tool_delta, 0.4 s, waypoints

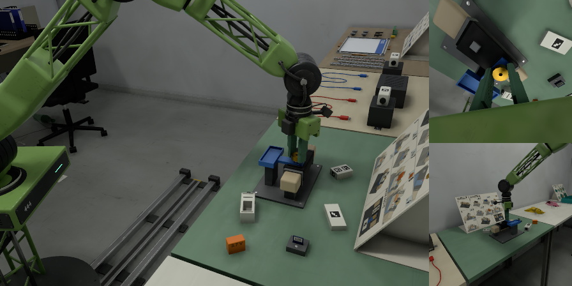R 190 547 860, 0 100 0, 52 0 -86, 27. Base. Camera 648, -3 49 87, 100 6 0

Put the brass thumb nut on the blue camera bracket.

R499499501500499577473 B500500500
